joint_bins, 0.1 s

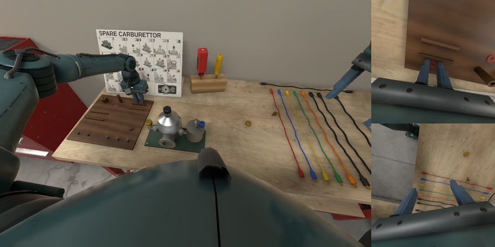R joints 118 71 -96 116 -72 105 -70, 366 -318 1102, -1 0 -100, 89 46 -1, 75. L joints 85 35 -113 54 102 -66 18, 585 320 820, 1 -1 -100, 1 100 -1, 17. Torso joints 399. Base. Head 8 53. Camera 102 11 1319, 60 9 -80, 15 -99 0

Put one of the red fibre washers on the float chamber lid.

128 128 128 128 128 128 128 174 132 131 129 133 127 125 129 32 128 128 128 128 128 128
